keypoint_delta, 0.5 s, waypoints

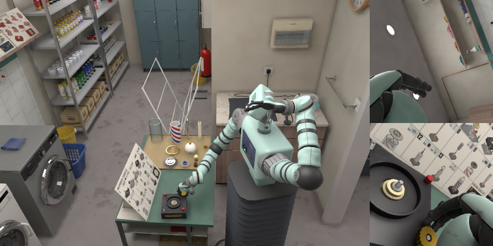R -87 1405 1241, -1 100 0, -89 -1 46, 31, tips 12 17 104, 20 61 105, 5 61 105. L 239 629 919, -71 21 -67, 68 44 -58, 81, tips 13 10 103, 18 -89 104, 3 -90 105. Base. Camera 2340, -3 57 82, 100 6 0

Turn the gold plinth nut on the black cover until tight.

R499501503506499550500500446t501500500m500500500 L500500502499499500499500501t500500500i500500500 B500500500
